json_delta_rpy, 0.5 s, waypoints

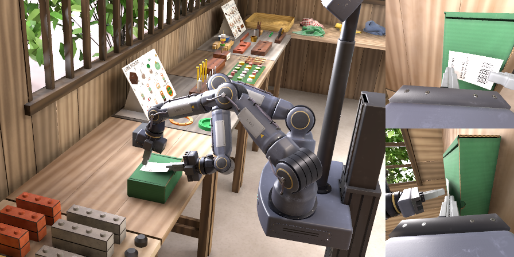R 536 -70 95, 97 -6 -25, -25 1 -97, 0. L 634 -67 105, 24 -1 -97, -97 5 -24, 0. Base. Camera 147 1523 1030, 17 -89 -42, -98 -21 6

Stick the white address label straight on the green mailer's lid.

{"right": {"position": {"x": 0.0, "y": 0.2, "z": 0.0}}, "left": {"position": {"x": -0.6, "y": -7.6, "z": -16.7}, "rotation": {"roll": -0.2, "pitch": 0.0, "yaw": 0.0}}, "base": {"forward": 0.2, "left": -0.1, "turn_left": 0.0}}
